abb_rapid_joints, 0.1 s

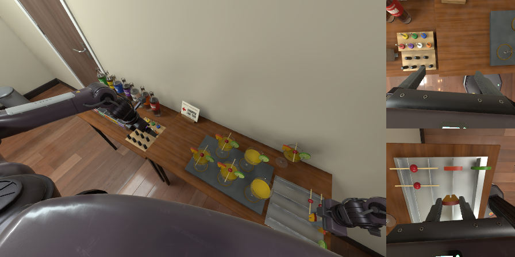R joints 64 87 -114 96 -40 -6 18, 284 -491 99, 0 0 -100, -98 20 0, 37. L joints 64 76 -81 106 -58 -10 89, 472 341 243, 27 -13 -96, -43 -90 0, 110. Torso joints 942. Base. Camera 124 16 823, 57 14 -81, 23 -97 0
T_ROB_R: MoveAbsJ [63.9,86.9,-113.6,96.1,-40.2,-5.8,18.2], vmax, fine, tool0;
T_ROB_R: g_MoveTo 37.2;
T_ROB_L: MoveAbsJ [63.8,76.5,-80.8,105.9,-58.1,-10.3,89.3], vmax, fine, tool0;
T_ROB_L: g_MoveTo 110.0;
Set_torso [942.2];
Set_base [0.0,0.0,0.0];

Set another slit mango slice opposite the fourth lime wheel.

T_ROB_R: MoveAbsJ [67.0,85.8,-110.1,101.1,-47.3,-8.9,14.0], vmax, fine, tool0;
T_ROB_R: g_MoveTo 36.1;
T_ROB_L: MoveAbsJ [63.8,76.3,-80.9,105.6,-58.2,-10.3,89.2], vmax, fine, tool0;
Set_base [0.1,0.2,0.0];
